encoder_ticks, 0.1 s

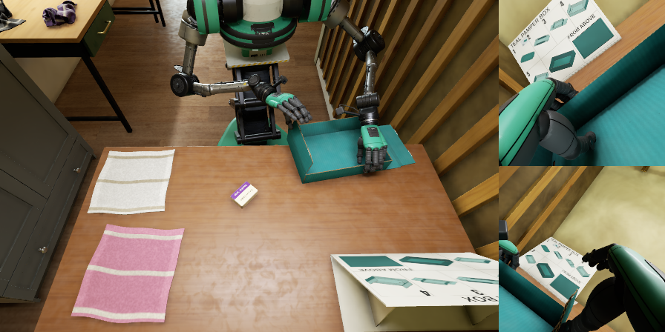R joints 26 27 -53 123 -41 -39 65, 498 52 141, 76 37 -53, 48 23 85, 96, tips 14 -10 123, 21 106 124, 4 106 125, -13 107 122, -28 104 102. L joints 36 54 -38 98 26 -35 38, 630 270 26, 41 -7 -91, -90 12 -41, 42, tips 16 -23 123, 20 -82 125, 4 -79 125, -12 -75 122, -27 -89 109. Torso joints 229. Base. Camera 1051 -212 774, -54 9 -84, 17 99 0
2340,2357,1449,3449,1581,1607,2788,96,14,-10,123,21,106,124,4,106,125,-13,107,122,-28,104,102,2458,2659,1620,3168,2349,1646,2478,42,16,-23,123,20,-82,125,4,-79,125,-12,-75,122,-27,-89,109,229,0,0,2048

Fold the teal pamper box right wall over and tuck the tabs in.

2340,2352,1449,3445,1578,1607,2792,96,21,-8,124,21,106,124,4,106,126,-13,107,122,-28,104,102,2450,2651,1618,3157,2337,1656,2482,49,15,-15,124,21,-80,125,4,-79,125,-12,-74,122,-28,-90,109,228,0,0,2048
